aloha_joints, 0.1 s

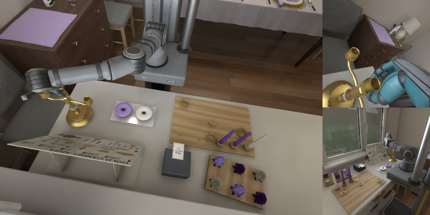R joints 2 79 -91 57 44 95 85, 415 -358 1000, 0 0 -100, -86 -52 0, 26, tips 7 19 104, 20 57 106, 4 60 105. Torso joints 576. Base. Camera 776 108 1597, -52 -3 -86, -15 99 5
[0.036, 1.385, -1.590, 0.996, 0.776, 1.656, 1.488, 0.33, 0.007, 0.019, 0.104, 0.020, 0.057, 0.106, 0.004, 0.060, 0.105, 0.576, 0.000, 0.000, 0.000]

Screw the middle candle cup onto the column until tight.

[-0.102, 1.369, -1.607, 1.222, 0.798, 1.443, 1.211, 0.44, 0.008, 0.013, 0.104, 0.019, 0.063, 0.106, 0.004, 0.066, 0.105, 0.576, 0.000, 0.000, 0.000]
